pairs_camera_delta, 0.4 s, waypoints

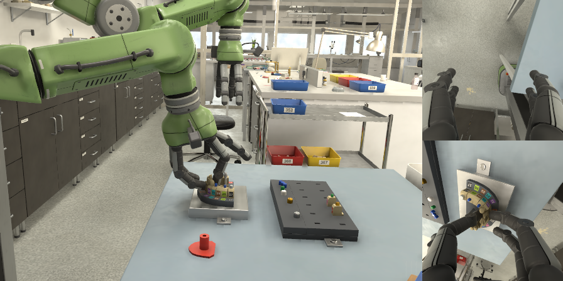R -19 74 757, 18 87 45, -96 26 -13, 8, tips 18 -23 147, 18 1 142, -18 8 146, -18 -99 132. L 46 -120 1099, -2 97 24, 9 24 -97, 126, tips 18 74 147, 18 -74 147, -18 -74 147, -18 74 147. Base. Camera 298, 2 -97 -24

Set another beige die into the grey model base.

R: position x=+0 y=+0 z=+0 grip=+22 thumb thumb_x=+0 thumb_y=-16 thumb_z=-1 index index_x=+0 index_y=+5 index_z=+4 | L: position x=+0 y=+0 z=+0 | base forward=+0 left=+0 turn_left=+0.0
